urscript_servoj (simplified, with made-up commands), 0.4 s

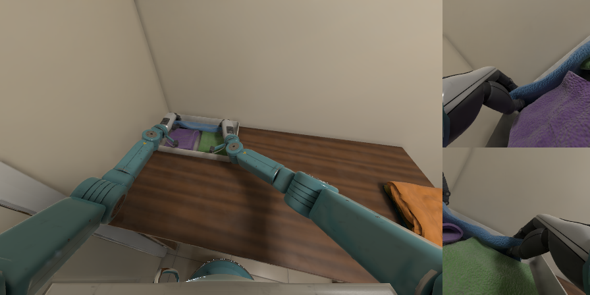R joints 56 0 -66 44 -54 -32 124, 715 3 851, 66 30 -69, 74 -12 66, 4, tips 15 36 126, 21 54 127, 5 55 126. L joints 51 12 -23 41 -86 6 111, 760 225 852, 65 -14 -75, -74 13 -66, 4, tips 15 -38 123, 21 -57 125, 4 -56 124. Torso joints 301. Base. Head 0 49. Camera 149 0 1353, 66 0 -75, 0 -100 0
right: servoj([0.9741, 0.0005, -1.1568, 0.7648, -0.9380, -0.5515, 2.1595])
right: rq_move(245)
right: set_thumb([0.015, 0.036, 0.126])
right: set_index([0.021, 0.054, 0.127])
right: set_middle([0.005, 0.055, 0.126])
left: servoj([0.8851, 0.2160, -0.4055, 0.7162, -1.4946, 0.1075, 1.9292])
left: rq_move(245)
left: set_thumb([0.015, -0.038, 0.123])
left: set_index([0.021, -0.057, 0.125])
left: set_middle([0.004, -0.056, 0.124])
set_torso([0.301])
set_base([0.000, 0.000, 0.0000])
set_head([-0.0007, 0.8495])

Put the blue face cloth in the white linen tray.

right: servoj([0.9641, 0.0046, -1.1604, 0.7744, -0.9611, -0.5617, 2.1771])
right: rq_move(255)
right: set_thumb([0.017, 0.062, 0.116])
right: set_index([0.020, 0.037, 0.119])
right: set_middle([0.005, 0.047, 0.122])
left: servoj([0.8597, 0.1848, -0.3018, 0.7177, -1.4309, 0.1422, 1.7661])
left: rq_move(255)
left: set_thumb([0.017, -0.054, 0.117])
left: set_index([0.020, -0.045, 0.120])
left: set_middle([0.004, -0.052, 0.122])
set_head([0.0012, 0.8501])
